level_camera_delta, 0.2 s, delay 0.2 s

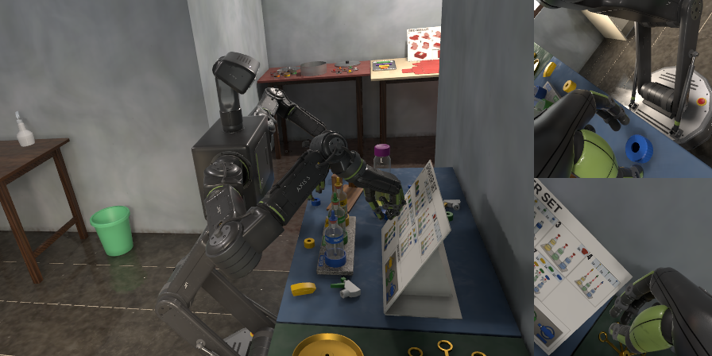R 217 529 906, 11 99 0, 99 -11 2, 4, tips 15 37 125, 24 56 125, 6 56 125, -10 40 66, -21 40 60. L 102 797 1567, 0 100 -1, 61 1 80, 52, tips 15 -14 124, 23 -80 125, 6 -80 125, -10 -40 66, -22 -39 60. Base. Camera 1642, -5 41 91, 99 11 0

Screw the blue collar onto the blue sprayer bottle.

R500500500500500500501t500500500i500500500m500500501r500500500l500500500 L500526500500500500501t500500500i500500500m500500499r500500500l500500500 B500500500
